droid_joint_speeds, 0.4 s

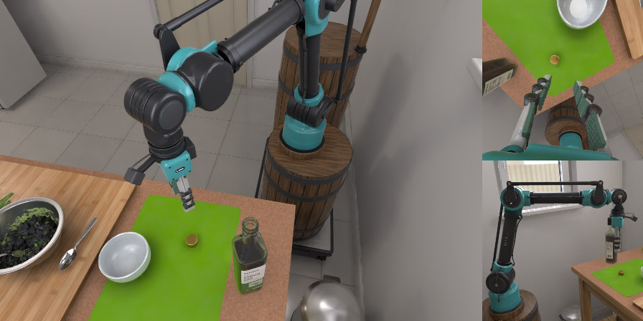R joints 27 18 95 0 90 -162, 778 -323 175, 0 0 -100, -70 -71 0, 46. Camera 1104 -114 710, -64 -14 -75, -20 98 -1

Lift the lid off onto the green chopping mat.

[0.04, -0.06, -0.14, 0.00, 0.00, -0.04, 0.60]
